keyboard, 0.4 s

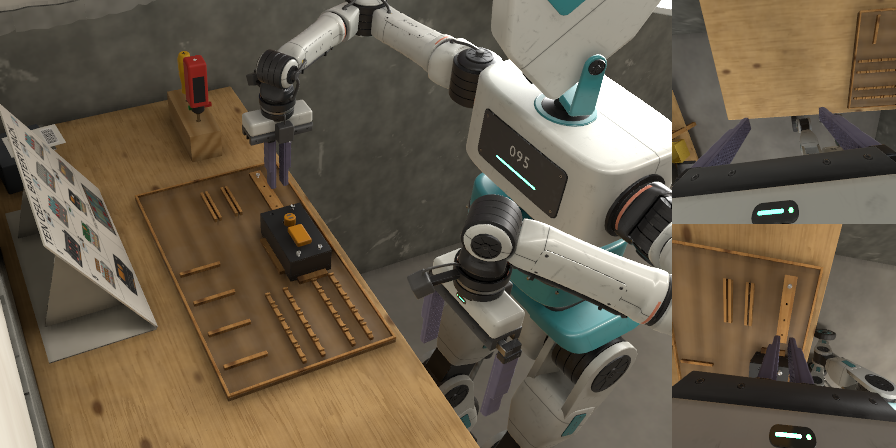R -70 1070 1312, 0 100 -1, 90 0 44, 15. L 208 892 703, 0 100 0, -50 0 86, 128. Base. Camera 1154, 3 67 74, 100 -5 0

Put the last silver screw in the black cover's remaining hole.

R> a41 f31 w76
